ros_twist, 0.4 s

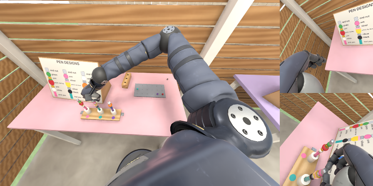R 516 10 159, -1 0 -100, 68 73 0, 1, tips 17 36 106, 18 58 108, 7 45 63, -10 43 56, -22 42 51. L 444 354 441, 0 0 -100, -100 0 0, 96, tips 15 12 123, 21 -106 124, 4 -106 125, -13 -107 122, -28 -104 102. Base. Head -34 52. Camera 112 -42 621, 51 -35 -79, -56 -83 0

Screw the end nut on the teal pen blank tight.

right_twist: {linear: {x: -0.006, y: 0.001, z: 0.000}, angular: {x: 0.00, y: 0.01, z: -1.64}}
right_gripper: {position: 0.000}
right_thumb: {thumb_x: 0.000, thumb_y: 0.000, thumb_z: 0.000}
right_index: {index_x: 0.000, index_y: 0.000, index_z: 0.000}
right_middle: {middle_x: 0.000, middle_y: 0.000, middle_z: 0.000}
right_ring: {ring_x: 0.000, ring_y: 0.000, ring_z: 0.000}
right_little: {little_x: 0.000, little_y: 0.000, little_z: 0.000}
left_twist: {linear: {x: 0.000, y: 0.000, z: 0.000}, angular: {x: 0.00, y: 0.00, z: 0.00}}
left_gripper: {position: 0.096}
left_thumb: {thumb_x: 0.000, thumb_y: 0.000, thumb_z: 0.000}
left_index: {index_x: 0.000, index_y: 0.000, index_z: 0.000}
left_middle: {middle_x: 0.000, middle_y: 0.000, middle_z: 0.000}
left_ring: {ring_x: 0.000, ring_y: 0.000, ring_z: 0.000}
left_little: {little_x: 0.000, little_y: 0.000, little_z: 0.000}
cmd_vel: {linear: {x: 0.000, y: 0.000}, angular: {z: 0.000}}
head: {pan: 0.00, tilt: 0.00}
